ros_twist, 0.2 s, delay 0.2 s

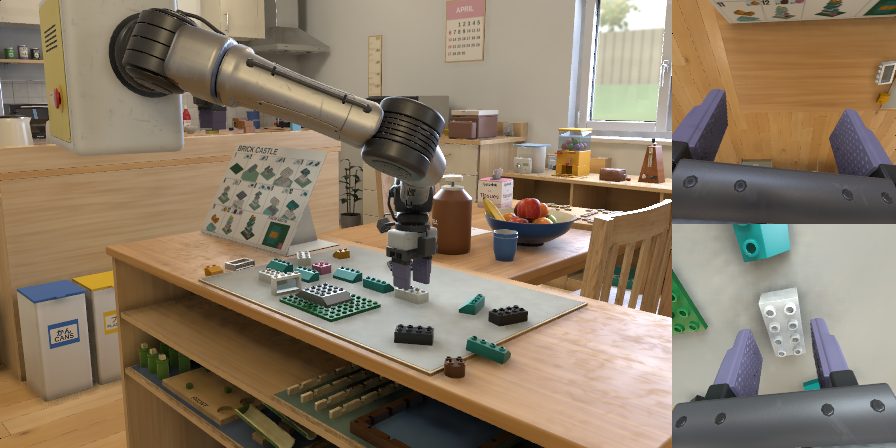R 512 -221 50, 0 0 -100, 98 19 0, 46. L 372 525 334, 0 0 -100, 0 -100 0, 94. Base. Camera -235 -1213 413, 49 85 -20, 87 -50 -1

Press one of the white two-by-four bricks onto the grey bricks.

right_twist: {linear: {x: 0.003, y: 0.004, z: -0.030}, angular: {x: 0.00, y: 0.00, z: 0.00}}
right_gripper: {position: 0.046}
left_twist: {linear: {x: 0.000, y: 0.000, z: 0.000}, angular: {x: 0.00, y: 0.00, z: 0.00}}
left_gripper: {position: 0.094}
cmd_vel: {linear: {x: 0.000, y: 0.000}, angular: {z: 0.00}}
